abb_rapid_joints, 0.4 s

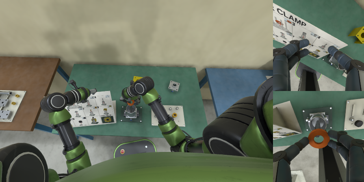R joints -23 -8 123 30 -87 132, 391 -30 266, 3 0 -100, -23 -97 0, 38, tips 0 -28 145, 12 27 147, -12 26 147. L joints 12 -14 136 45 -92 103, 444 203 341, 40 -2 -92, 29 -95 14, 39, tips 0 29 146, 12 -27 146, -12 -28 146. Torso joints 816. Base. Camera 96 -10 1001, 44 -8 -89, -19 -98 0
T_ROB_R: MoveAbsJ [-23.1,-8.2,122.8,30.5,-87.4,131.9], vmax, fine, tool0;
T_ROB_R: g_MoveTo 37.9;
T_ROB_R: Set_thumb [0.0,-28.1,145.2];
T_ROB_R: Set_index [11.5,27.5,146.5];
T_ROB_R: Set_middle [-11.5,26.4,146.5];
T_ROB_L: MoveAbsJ [11.8,-13.8,136.2,45.2,-91.5,102.6], vmax, fine, tool0;
T_ROB_L: g_MoveTo 39.3;
T_ROB_L: Set_thumb [0.0,28.8,145.7];
T_ROB_L: Set_index [11.5,-27.4,146.3];
T_ROB_L: Set_middle [-11.5,-27.9,146.5];
Set_torso [816.0];
Set_base [0.0,0.0,0.0];

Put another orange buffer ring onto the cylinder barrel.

T_ROB_R: MoveAbsJ [-24.1,-6.6,120.2,30.3,-88.1,132.8], vmax, fine, tool0;
T_ROB_R: g_MoveTo 23.3;
T_ROB_R: Set_thumb [0.0,-18.9,143.0];
T_ROB_R: Set_index [11.5,19.6,144.6];
T_ROB_R: Set_middle [-11.5,20.2,145.2];
T_ROB_L: MoveAbsJ [11.9,-13.8,136.2,45.3,-91.5,102.5], vmax, fine, tool0;
T_ROB_L: g_MoveTo 39.9;
T_ROB_L: Set_thumb [0.0,28.9,145.7];
T_ROB_L: Set_index [11.5,-27.3,146.2];
T_ROB_L: Set_middle [-11.5,-28.6,146.7];
Set_base [0.0,0.1,0.0];
